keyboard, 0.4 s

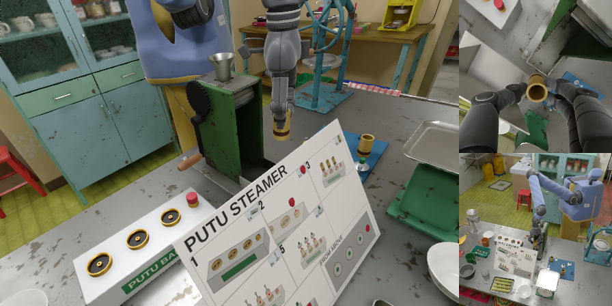R 90 261 486, 1 100 0, 25 0 97, 27, tips 0 -25 176, 15 25 178, -15 25 178. Base. Camera 529, -6 59 80, 99 11 0

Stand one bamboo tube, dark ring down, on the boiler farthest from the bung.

> a99 f19 s55 e12 x15
